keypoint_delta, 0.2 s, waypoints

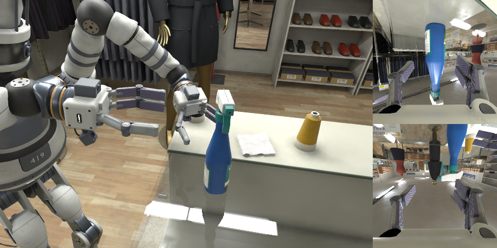R -52 253 406, 99 11 -4, 4 0 100, 87. L 55 397 539, 33 31 -89, 94 -1 35, 93. Camera 507, 1 56 83, 100 -2 0

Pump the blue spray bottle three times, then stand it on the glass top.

R500499500 L492487524498501499498500500
